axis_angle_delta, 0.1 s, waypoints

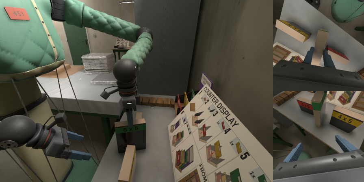R 415 -207 107, 54 45 -71, 72 -68 12, 110. L 574 -97 160, 4 -10 -99, -35 93 -11, 31. Base. Camera 696 -494 500, -20 88 -44, 98 20 -4

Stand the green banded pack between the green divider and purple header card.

right position: 0.0 0.0 0.0; rotation: 0.73 0.62 -0.29 0.1
left position: 0.6 0.3 3.4; rotation: -0.25 0.97 0.03 0.4; gripper: 2.7
base: 0.0 0.0 0.0
